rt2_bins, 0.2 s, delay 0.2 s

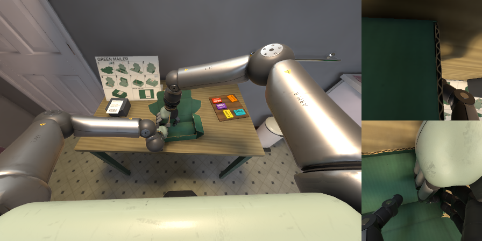R 532 67 881, 1 20 -98, -4 98 20, 65, tips 0 -42 145, 23 40 147, 0 40 147, -23 40 147. L 537 109 838, 76 4 -65, -5 100 1, 3, tips 0 16 144, 23 -7 146, 0 -5 143, -23 -4 143. Base. Camera 128 -2 1459, 59 -2 -80, -3 -100 0

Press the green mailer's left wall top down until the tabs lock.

0 128 128 123 124 130 128 124 128 128 128 128 128 128 128 128 128 128 128 128 128 128 128 128 128 128 255 128 128 128 128 128 128 128 128 128 128 128 128 128 128 128
